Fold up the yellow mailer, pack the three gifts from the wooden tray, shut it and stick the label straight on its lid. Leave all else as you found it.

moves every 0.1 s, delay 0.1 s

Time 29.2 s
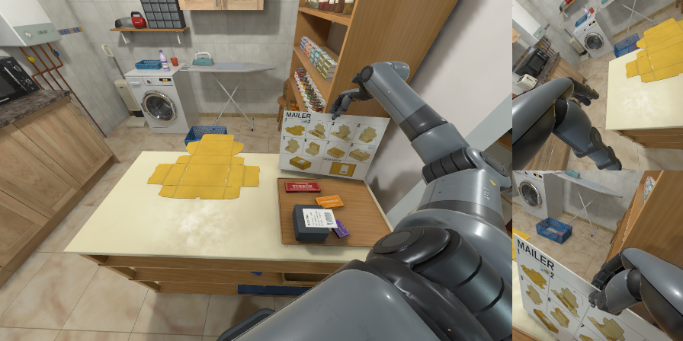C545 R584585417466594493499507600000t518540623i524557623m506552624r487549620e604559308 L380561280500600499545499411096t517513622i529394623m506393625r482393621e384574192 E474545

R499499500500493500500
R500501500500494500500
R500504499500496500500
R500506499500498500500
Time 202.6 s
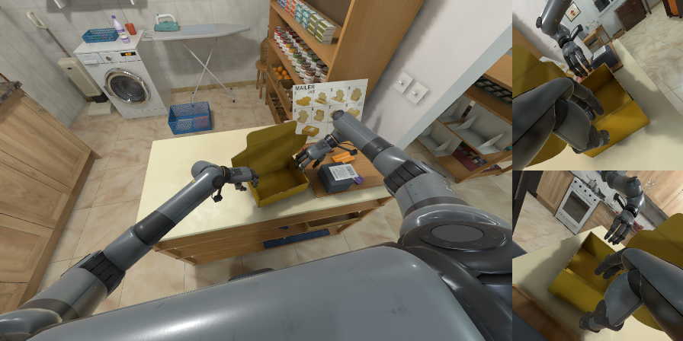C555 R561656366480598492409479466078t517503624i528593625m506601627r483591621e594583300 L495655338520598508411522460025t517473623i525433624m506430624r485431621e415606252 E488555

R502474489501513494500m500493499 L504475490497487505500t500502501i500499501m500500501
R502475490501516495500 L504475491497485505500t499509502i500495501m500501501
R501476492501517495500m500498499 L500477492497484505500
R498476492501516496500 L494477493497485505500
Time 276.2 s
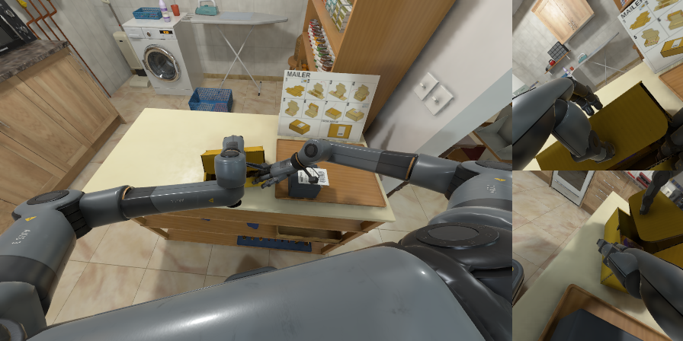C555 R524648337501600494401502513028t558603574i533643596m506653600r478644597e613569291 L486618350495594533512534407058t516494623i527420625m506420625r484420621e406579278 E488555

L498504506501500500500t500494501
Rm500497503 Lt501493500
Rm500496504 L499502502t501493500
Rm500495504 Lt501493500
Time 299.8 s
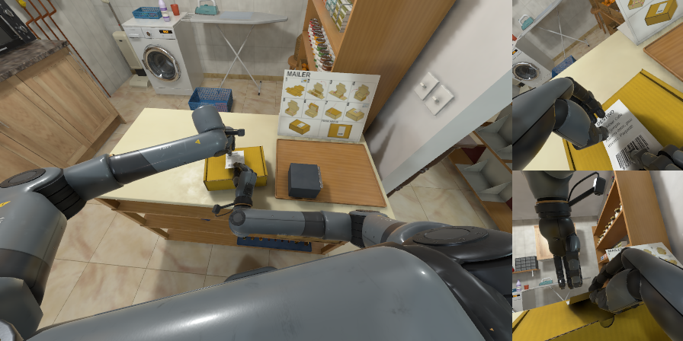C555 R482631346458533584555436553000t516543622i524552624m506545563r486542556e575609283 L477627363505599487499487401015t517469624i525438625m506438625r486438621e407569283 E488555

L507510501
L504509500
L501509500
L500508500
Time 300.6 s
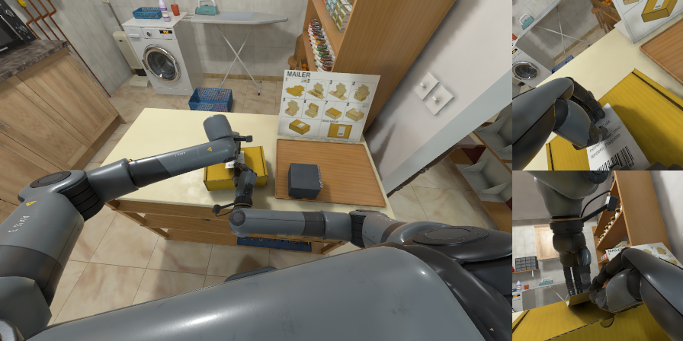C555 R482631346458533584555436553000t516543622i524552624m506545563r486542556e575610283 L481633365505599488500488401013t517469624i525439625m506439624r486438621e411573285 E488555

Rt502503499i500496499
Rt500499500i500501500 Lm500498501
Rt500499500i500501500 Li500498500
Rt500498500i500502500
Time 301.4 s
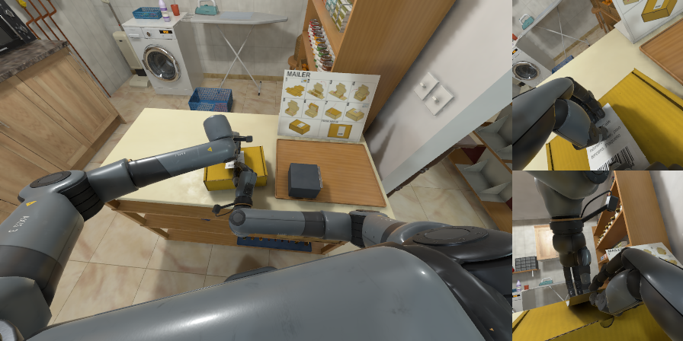C555 R482631346458533584555436553000t516539622i524556624m506545564r487542556e575609283 L481633365505599489500489401014t517469624i525438624m506439624r486438621e411573284 E488555

Rt501489501m500499507r500498506 L500503499i500498501
Rt501493500i500502500m500500506r500499505
Rr500500504 Li500497501m500496502
Rt501498500
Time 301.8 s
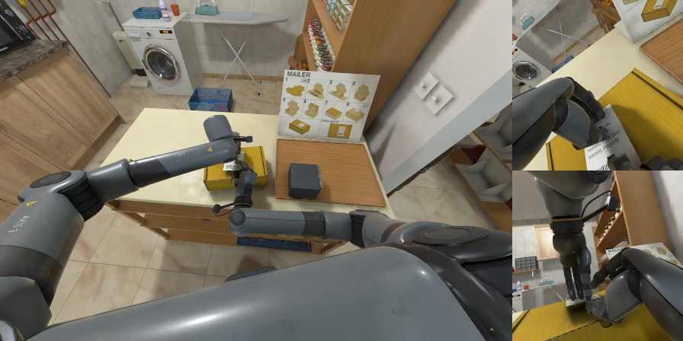C555 R482631346458533584555436553010t517526623i525562625m506543572r487540564e575609283 L481633365505599489500489401013t517469624i525439624m506439624r486438621e411573284 E488555

R500499499m500500501
R500498499t501500501 Li500496501
R500497500t501501501
R500497500t501502501 Lm500495502
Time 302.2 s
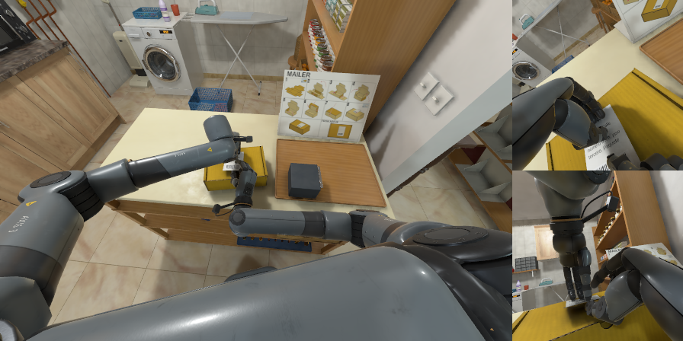C555 R482631346458533584555436553012t517525623i525563625m506543574r487540566e575609283 L481633365505599489500489401013t517469624i525439624m506439624r486438621e411573284 E488555

Rt501502500 Li500496501
Rt501502500
R500500500t501502500
Rt500502500 Li500496502
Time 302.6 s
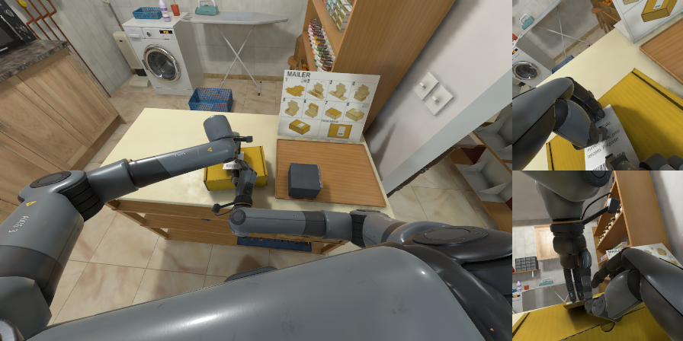C555 R482630346458533584555436553009t517527624i525563625m506543575r487540566e576609283 L481633365505599489500489401014t517469624i525438624m506438624r486438621e411573285 E488555

Rt500502500 Lm500495503
hold
R500500497t500502499
R501500494 Li500495501m500496502
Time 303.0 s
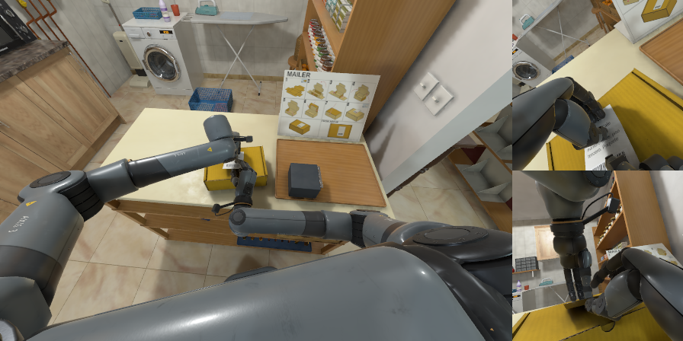C555 R482630346458533584555436553008t518529624i525563625m506543575r487540566e576609283 L481633365505599489500489401014t517469624i525438625m506438625r486438621e411573285 E488555

R501500491t500502499 Li500495500
R501499488t500500499
R502498488t500499500
R503498487
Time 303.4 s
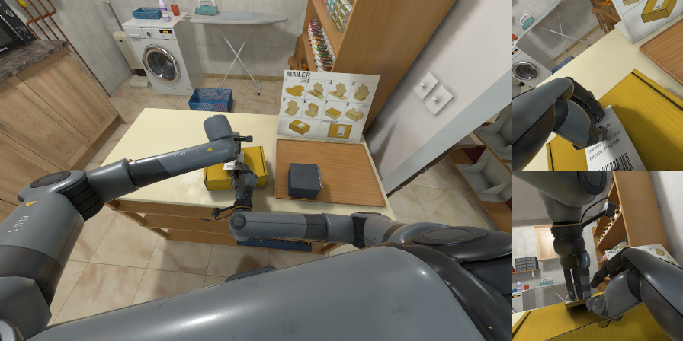C555 R483630342458533584555436553006t517531623i525563625m506543575r487540566e576610282 L481633365505599489500489401015t517469624i525436625m506438625r486438621e411573285 E488555

R507498486e508499497 Li500499500
R513496487
R525491494499500500500
R537488501 Li500500501
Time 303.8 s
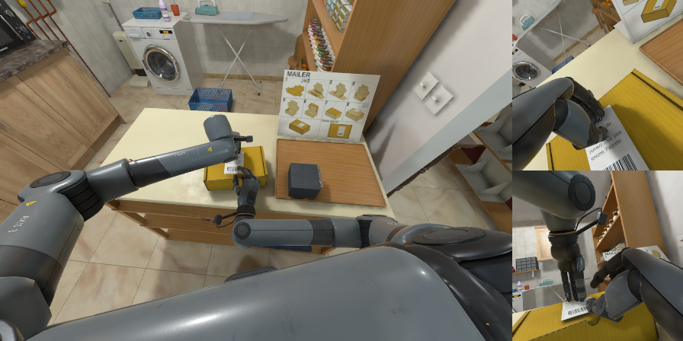C555 R486628336458533584555436553007t517530623i525563625m506543575r487540566e581609280 L481633365505599489500489401016t517469624i525436625m506438625r486438621e411573285 E488555

R542487511498500500500e539477501
R543487519497500500500e538471504 Li500501500m500495501
R542487525496500499500e537468504
R542487527496500499500e534466503
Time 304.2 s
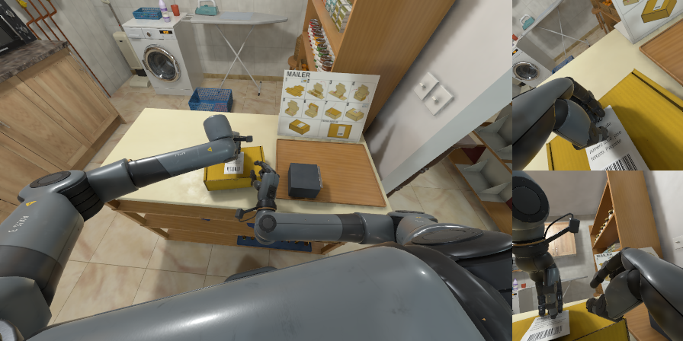C555 R504623340458536583555438556007t517530623i525563625m506543575r487540566e597600280 L481633365505599489500489401016t517469624i525436625m506438625r486438621e411573285 E488555

R542486528496501499500e532463503 Li500501500
R539487525496501499500
R524492516497500500500
Li500501500m500497502
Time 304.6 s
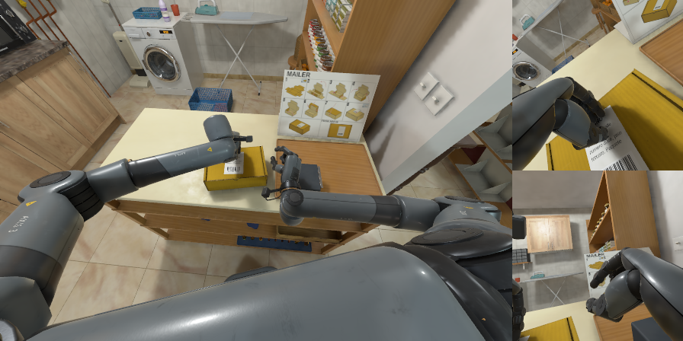C555 R522617352459542581554441559007t517530623i525563625m506543575r487540566e611584281 L481633365505599489500489401016t517469624i525437625m506437624r486438621e411573285 E488555

hold
R499500500 Li500501500m500498502
hold
L499504499499498500500
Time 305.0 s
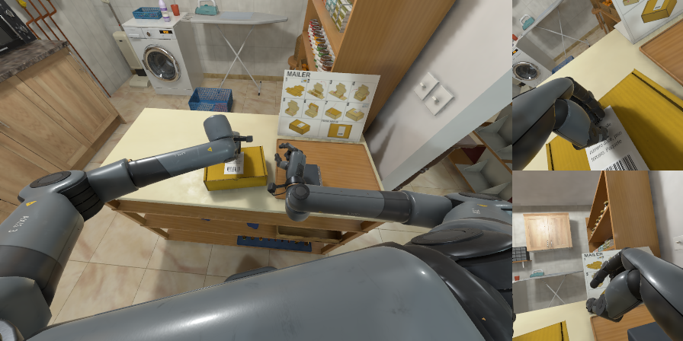C555 R524617353458543580554441560007t517530623i525563625m506543575r487540566e613582281 L481633365505599489500489401015t517469624i525438625m506437625r486438621e411573285 E488555

L500504499499496500500m500498501e501499501
L500504499499496500500
L500504499499496500500
L500504499499496500500m500499501
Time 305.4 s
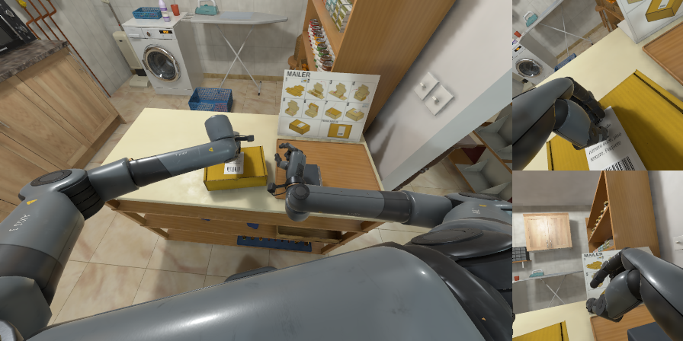C555 R524617353458543580554441560007t517530623i525563625m506543575r487540566e613582281 L481633365505599489504489401015t517469624i525438625m506437625r486438621e412572285 E488555

L499504499499497499500
L499504498499498499500
hold
hold
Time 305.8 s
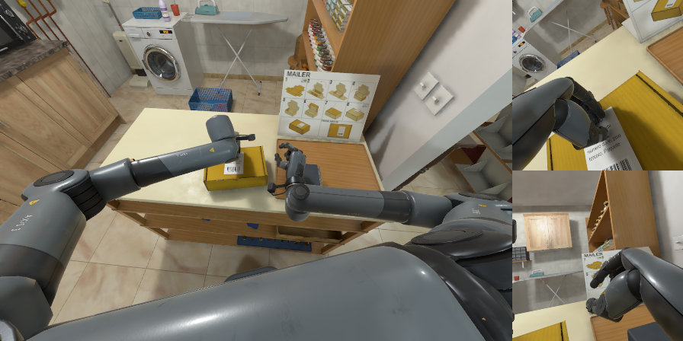C555 R524617353458543580554441560007t517530623i525563625m506543575r487540566e613582281 L481633365506599489508489401015t517469624i525438625m506437625r486438621e412573285 E488555

L498504499m500500501
L497504498
L496504498
L496504498
L495504499
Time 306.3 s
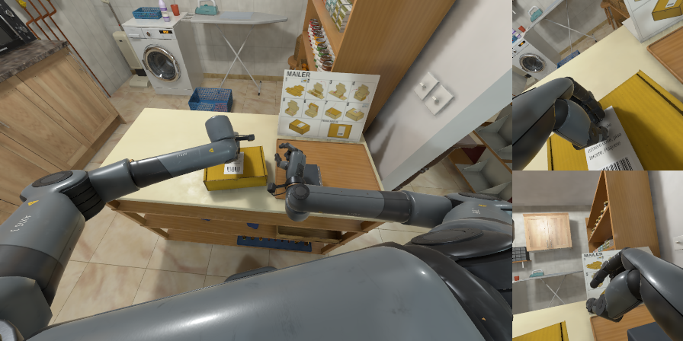C555 R524617353458543580554441560007t517530623i525563625m506543575r487540566e612582281 L481633365506599489508489401014t517469624i525438625m506438625r486438621e411573285 E488555

L495504499
Li500499500
hold
hold
L498498499t500505500i501493500m500491502r500495500
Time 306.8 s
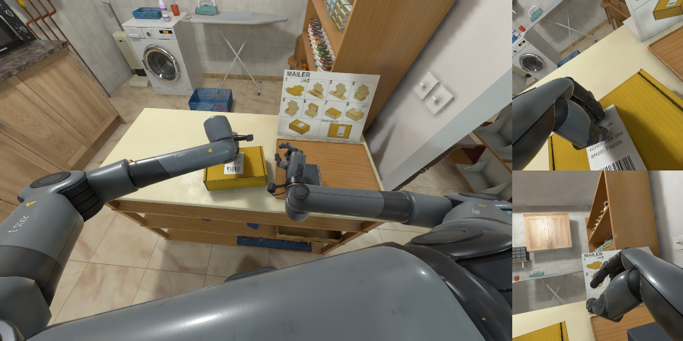C555 R524617353458543580554441560007t517530623i525563625m506543575r487540566e613582281 L480633365506599489508489401014t517469624i525439625m506439624r486438621e411573284 E488555

L498493499t500510500i501486499m500486501r499489500
L498491499500502500500t500515500i502483500m500482500r499486500
L498491498501504501500t500517500i502484500m500483499r499484500
L498494496502506501500t500518500i501485501m500484499r498483500
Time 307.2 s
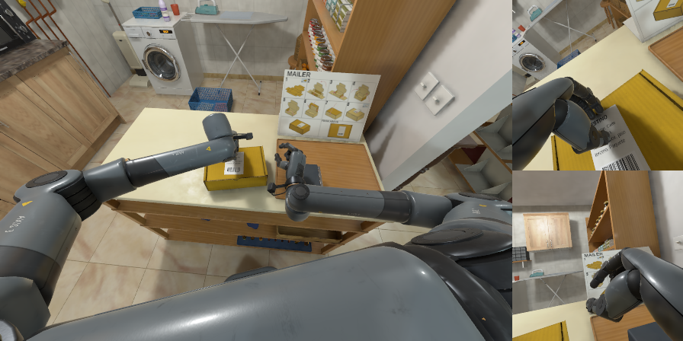C555 R524617353458543580554441560007t517530623i525563625m506543575r487540566e613582280 L479631364506599489507488401036t517478624i526426624m506426625r485427621e410572284 E488555

L497497495502508500500t500518499i501485500m500485499r498483500
L495499494502509500500t500517500i501486500m500486500r499484500
L495499494503509500500i501490500
L496499494503509500500
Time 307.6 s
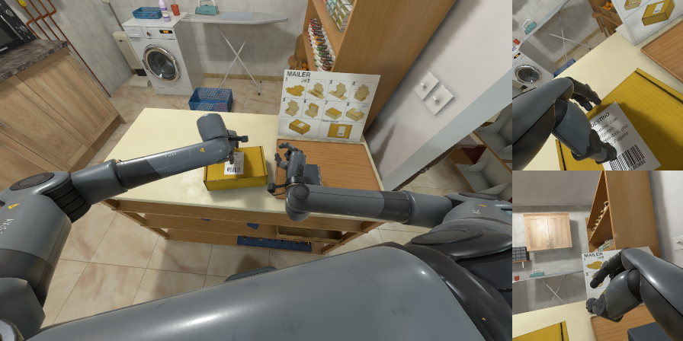C555 R524617353458543580554441560007t517530623i525563625m506543575r487540566e613582281 L478629362504600491496491400079t517501624i528406625m506405625r483406621e406571282 E488555

L496499494502509501500
L496499494502510501500
L496500494503510500500e489494493
L496500494503509500500
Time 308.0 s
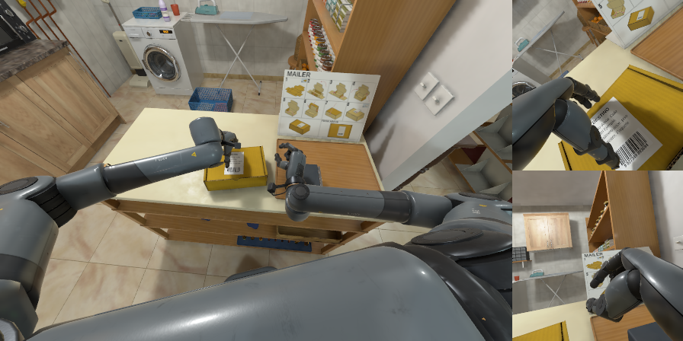C555 R524617353458543580554441560007t517530623i525563625m506543575r487540566e613582281 L476629360502600495482495402089t517506624i528401625m506401625r483401621e402570279 E488555

L495499494502509500500
L496499494502509500500
L496499494503509501500
L496499494503509501500
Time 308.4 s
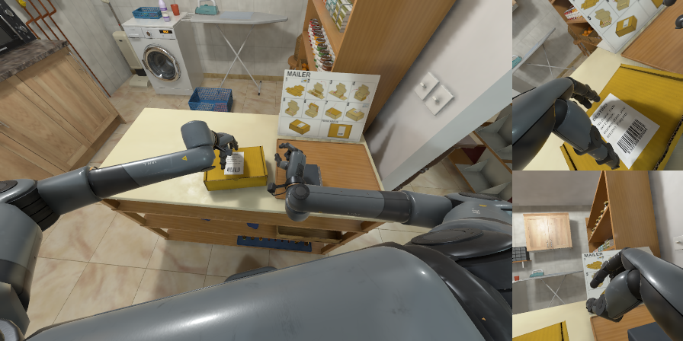C555 R524617353458543580554441560007t517530623i525563625m506543575r487540566e613582281 L474629357501600499468499405089t517506624i528401625m506401625r483401621e397568275 E488555

L496499495502509500500
L498500496
L499500498
L500500500500500500500
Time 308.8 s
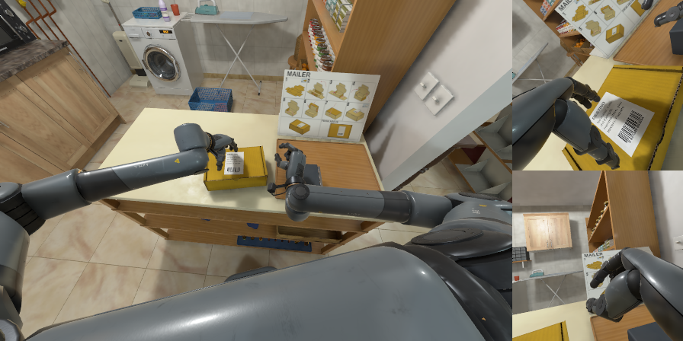C555 R524617353458543580554441560007t517530623i525563625m506543575r487540566e613582281 L473628355501600502457502410089t517506624i528401625m506401625r483401621e395566273 E488555

hold
hold
hold
L500505502499500501500
L500510505498501501500
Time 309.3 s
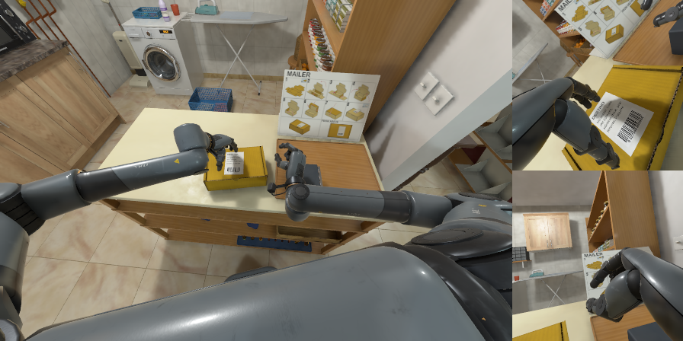C555 R524617353458543580554441560007t517530623i525563625m506543575r487540566e613582281 L473628355501600502457502410089t517506624i528401625m506401625r483401621e394566273 E488555

L501512505498501501500
L500510503498500501500
L500508501
L500506500
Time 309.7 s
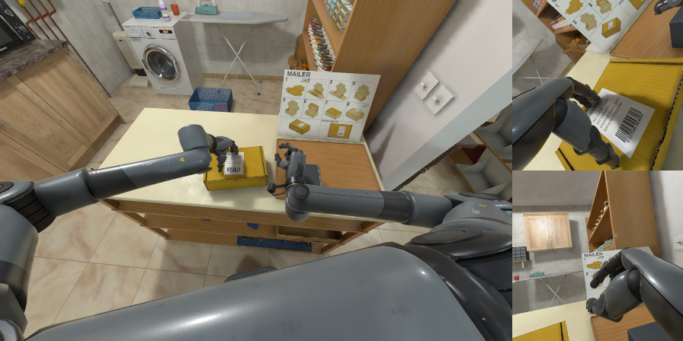C555 R524617353458543580554441560007t517530623i525563625m506543575r487540566e613582280 L473633357499600499456498410089t517506624i528401625m506401625r483401621e397567275 E488555

Lm500499500
hold
L500504500
Lm500499500
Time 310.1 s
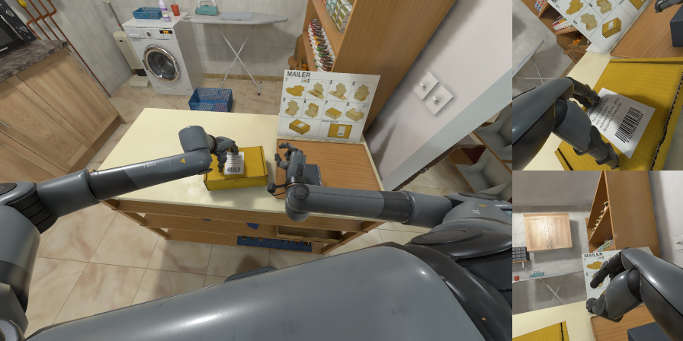C555 R524617353458543580554441560007t517530623i525563625m506543575r487540566e613582281 L473634357499600500456500410089t517506624i528401625m506401624r483401621e397568275 E488555

hold
L500504499499498500500
L501504499500496499500
L502503498500495500500m500498501
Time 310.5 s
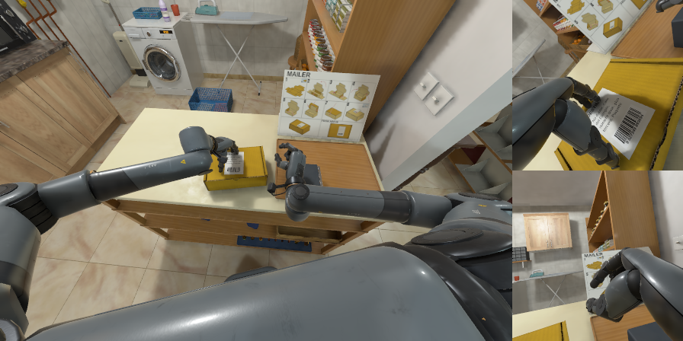C555 R524617353458543580554441560007t517530623i525563625m506543575r487540566e613582281 L473634357500600501458500409089t517506624i528401625m506401624r483401621e397569275 E488555

L502503498499495500500
L502503499499495500500
L502503499499495500500
L502503499499495500500
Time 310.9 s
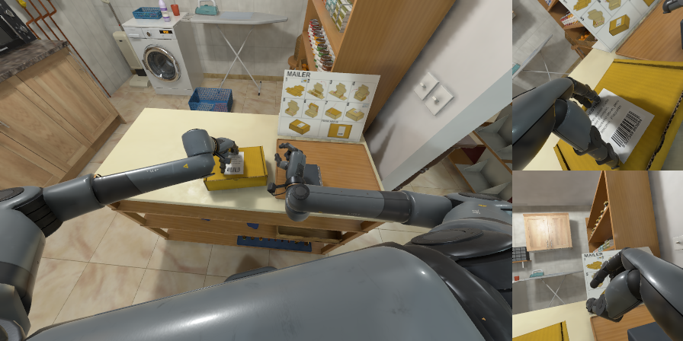C555 R524616353458543580554441560007t517530623i525563625m506543575r487540566e613582281 L474634357500600502465501406089t517506624i528401625m506401625r483401621e398571274 E488555

L502503499499495500500
hold
hold
hold
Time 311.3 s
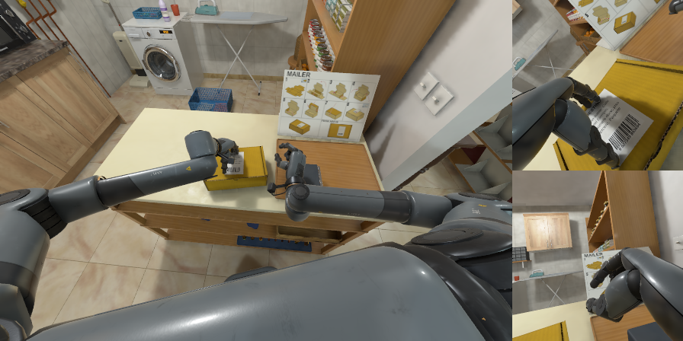C555 R524617353458543580554441560007t517530623i525563625m506543575r487540566e613582281 L475634356500600502470502405089t517506624i528401625m506400625r483401621e399573274 E488555

L500504499499496500500
L500504499500493500500
L499504499500492500500m500500501e502504500
L498504500500491500500e503503501
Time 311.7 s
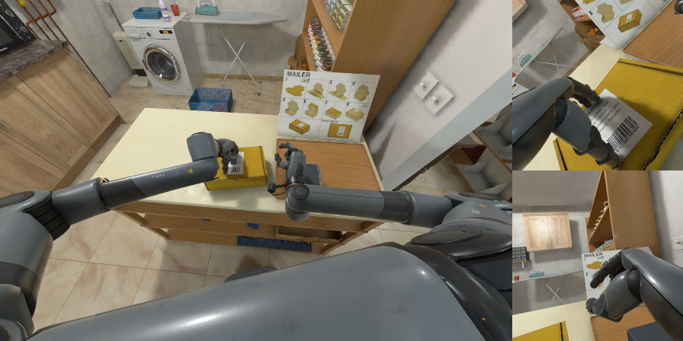C555 R524617353458543580554441560007t517530623i525563625m506543575r487540566e612582281 L475634356500600503477503403090t517506624i528401625m506399625r483401621e399574274 E488555

L498504500499491500500t500499500
L499504499499491500500t500493502i500503501m500502500
L499504499499491500500t500492502i500504501m500503500
L499503499498492500500
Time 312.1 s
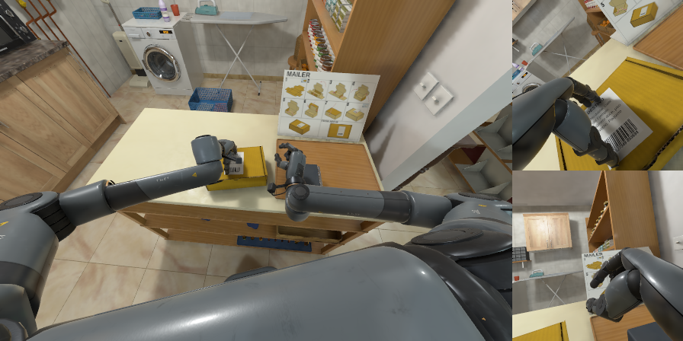C555 R524617353458543580554441560007t517530623i525563625m506543575r487540566e613582281 L475634356500600504489504401088t516504624i528402626m506398625r483401621e400576274 E488555

L499503499499495500500t501494501i500502500m500504500r500504500
Lt501494501i500502500
L499503499499499500500t501494501i500502500m500505500
Lt501496500i500501500m500504500
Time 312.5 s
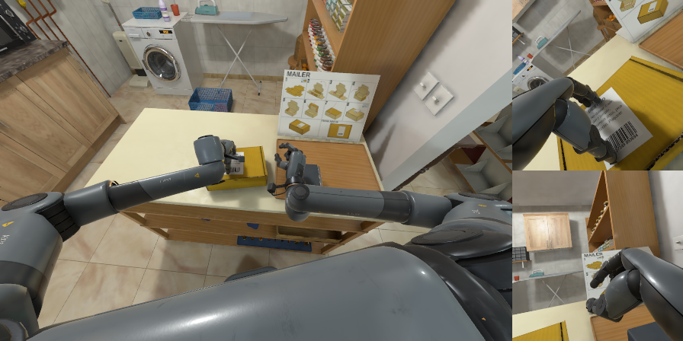C555 R524617353458543580554441560007t517530623i525563625m506543575r487540566e613582281 L475634356500600503495503400083t516501625i528405626m506398624r483405621e401577274 E488555

Lt501500500i500498500m500503501
L500503499499499500500t501498500i500499500m500503501r500496500
L503502498496498499500t501497500i500501500
L507500497492497498500t501496500i500503500m500504500
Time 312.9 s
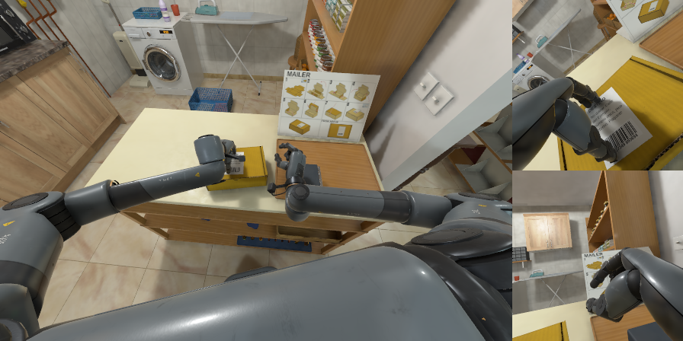C555 R524617353458543580554441560007t517530623i525563625m506543575r487540566e613582281 L475634356500600502496502400080t516499625i528405626m506399624r483403621e402577275 E488555

L509499496490497497500t500508498i500496499m500502500
L509498495491498497500
L507499493493499498500t500508499
L506501490
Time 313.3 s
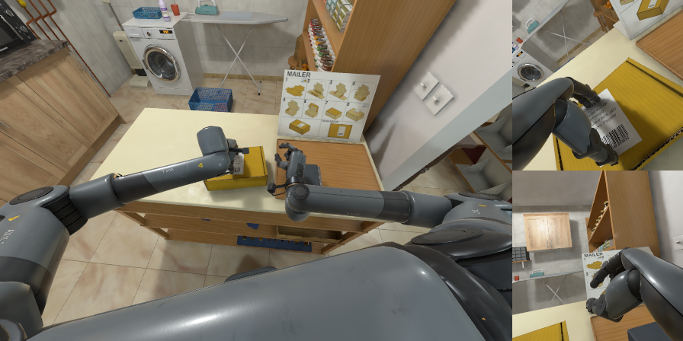C555 R524617353458543580554441560007t517530623i525563625m506543575r487540566e613582281 L479632354504599491500491400086t517504624i528402625m506400624r483401621e404576277 E488555

L503502492
Lm500502501
hold
L500500500500500500500
Lm500503501
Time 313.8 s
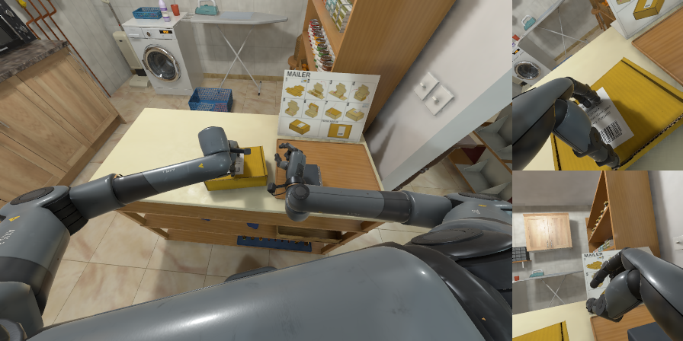C555 R524617353458543580554441560007t517530623i525563625m506543575r487540566e613582281 L480632352505599490500490401089t517506624i528401625m506400624r483401621e404576278 E488555

hold
hold
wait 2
L501502496499500500500
L502503492498500499500
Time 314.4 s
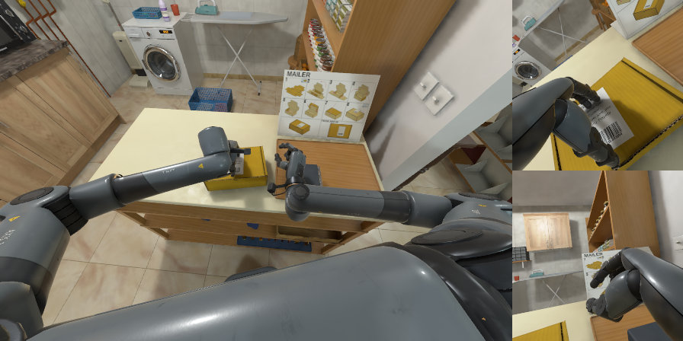C555 R524617353458543580554441560007t517530623i525563625m506543575r487540566e613582281 L480632352504599490500490401088t517506624i528401625m506401625r483401621e404576277 E488555

L502503487m500501500
L501504485498499500500
L501504483m500502500
L500504482498500500500
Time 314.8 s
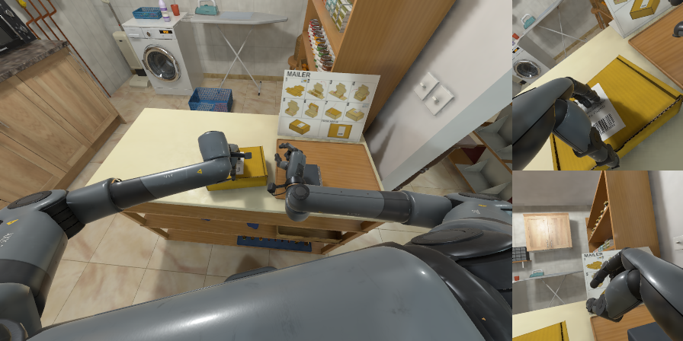C555 R524617353458543580554441560007t517530623i525563625m506543575r487540566e613582281 L481632347505599489500489401089t517506624i528401625m506400624r483401621e403577276 E488555

L500504481
L501504481
L501504481m500503501
L500504481
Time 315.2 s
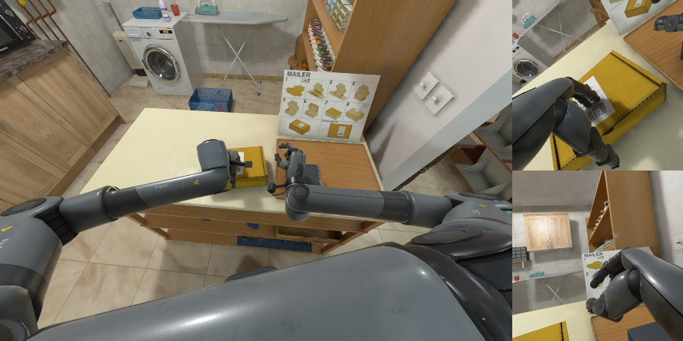C555 R524617353458543580554441560007t517530623i525563625m506543575r487540566e613582281 L482632339505599489500489401089t517506624i528401625m506400624r483401621e401579273 E488555

L500504481m500504501e494500494
L501504482
L500503489m500505501
L500503495
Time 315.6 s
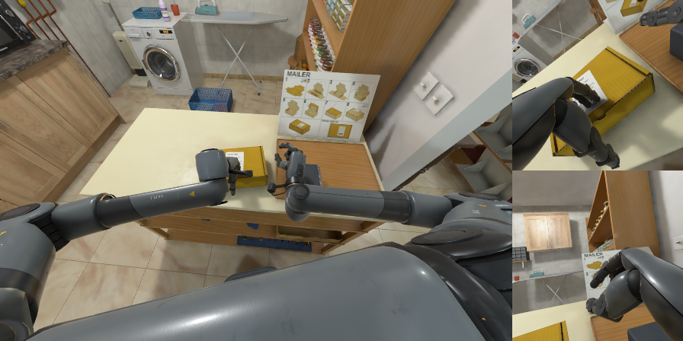C555 R524617353458543580554441560007t517530623i525563625m506543575r487540566e613582281 L482632332505599489500489401089t517506624i528401625m506400624r483401621e399579270 E488555

hold
hold
L499497499t500495500i500505500m500507500r501506500
L499490499t500489500i499510500m500511500r501511500
L496485501t500489500i499511500m500511500r501512500
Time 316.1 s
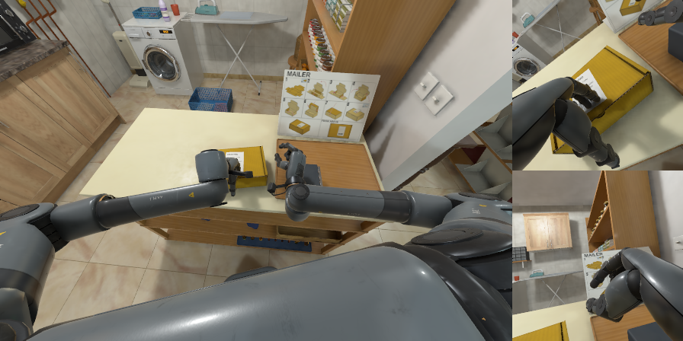C555 R524617353458543580554441560007t517530623i525563625m506543575r487540566e613582281 L482632331505599488500488401085t517505624i528403625m506403625r483403621e398579270 E488555

L491483502t500491500i500504500m500505500r500505500
L480481505t500497500i500504500m500504500r500503500
L469479508t500501500i500499500m500501500
L461479509t500493500i500505500m500503500e477476483
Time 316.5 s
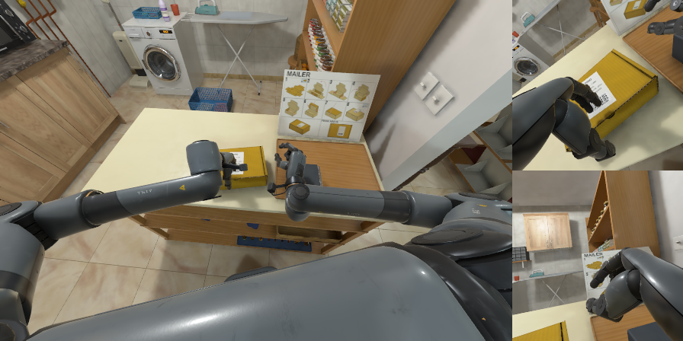C555 R524617353458543580554441560007t517530623i525563625m506543575r487540566e613582281 L477625332505599487500487401064t517493624i527412625m506413625r484413621e395575268 E488555

L457480508501499500500t500500499i500501500m500501500r500501500e477474480
L454484505503496501500t500495500i500503500m500503500
L451490501504493502500t500502500i500500499m500499500
L450495498506491503500m500499500
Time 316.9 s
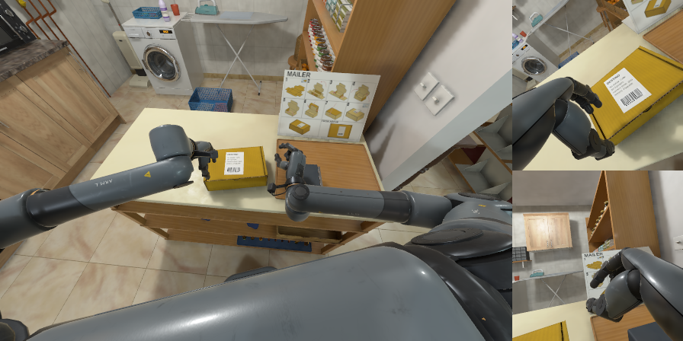C555 R524617353458543580554441560007t517530623i525563625m506543575r487540566e613582280 L459617335505599490503490401059t517491624i527415625m506415625r484414621e385565259 E488555

L450497496507489503500i500499500
L450498495507489503500
L450499495507489503500
L449500496508489503500e492478469
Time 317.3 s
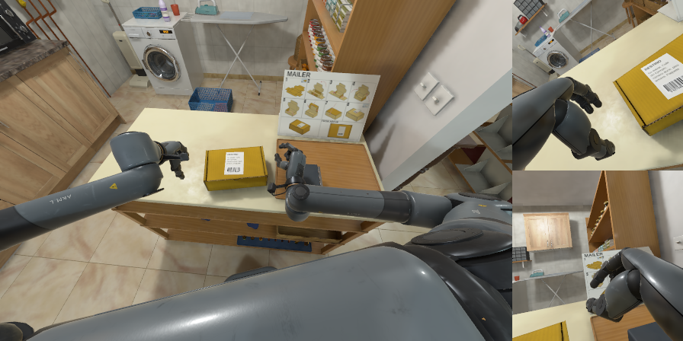C555 R524617353458543580554441560007t517530623i525563625m506543575r487540566e613582281 L437615334502600500518500402061t517492624i527415625m506415625r484414621e378558243 E488555

L450500495508489503500
L451500492507489503500
L453502487505489503500
L456506480503490502500
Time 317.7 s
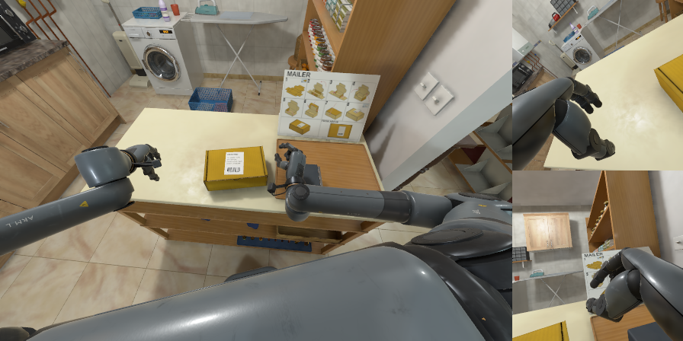C555 R524617353458543580554441560007t517530623i525563625m506543575r487540566e613582281 L414615332496599511534512407061t517492624i527415625m506415625r484414621e375549229 E488555

L460508474502491501500
L462510470501491501500
L463511468500491500500
L463511468500491500500
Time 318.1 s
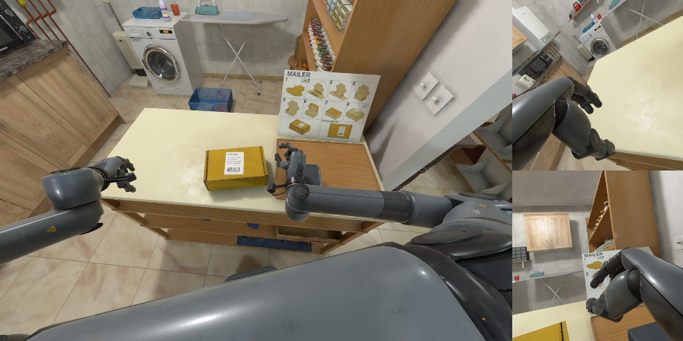C555 R524617353458543580554441560007t517530623i525563625m506543575r487540566e613582281 L396618321492599514547516413061t517492624i527415625m506415625r484414621e377536218 E488555

L463511468500491501500
L462512468500491500500
L462511468500491500500
L462511467500491500500
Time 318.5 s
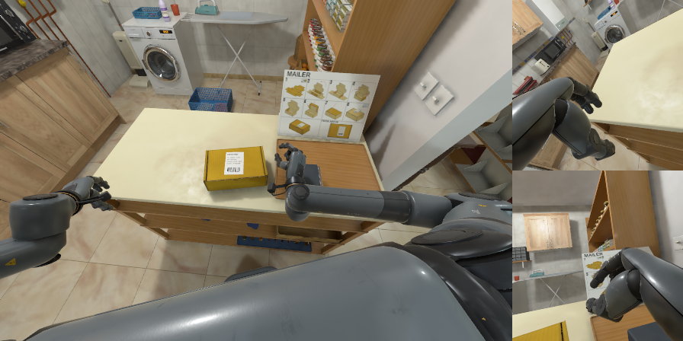C555 R524617353458543580554441560007t517530623i525563625m506543575r487540566e613582281 L379623306490599513558516420061t517492624i527415625m506415625r484414621e381522213 E488555

L465510469500492500500
L479506482500495500500
L492502494
hold
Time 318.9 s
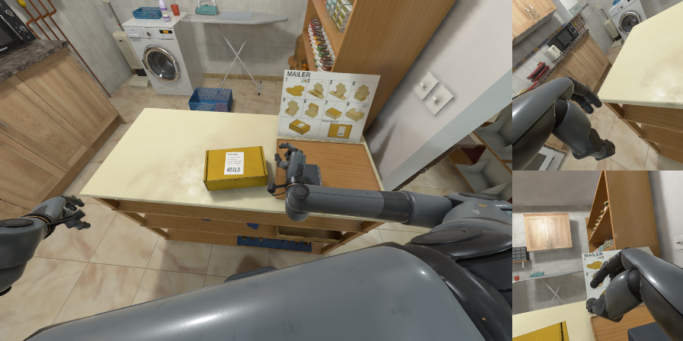C555 R524617353458543580554441560007t517530623i525563625m506543575r487540566e613582281 L366627294489599512567517427061t517492624i527415625m506415625r484414621e384516211 E488555

hold
hold
hold
R499499500
R497498501501498501500
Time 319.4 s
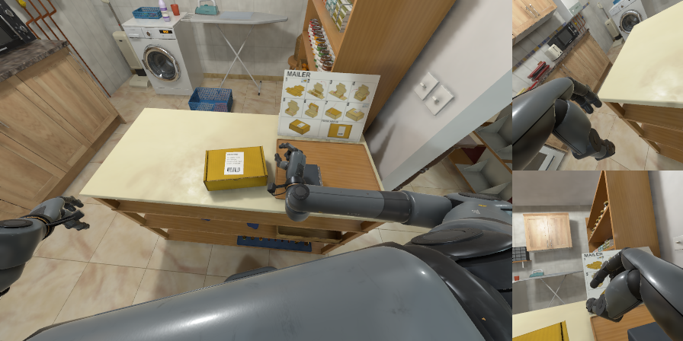C555 R524617353458543580554441560007t517530623i525563625m506543575r487540566e613582281 L365627294489599512567517427061t517492624i527415625m506415625r484414621e384516211 E488555

R494495502502496501500
R490491504503494502500
R484488505504491503500e500500500
R480485505506488504500e500502498
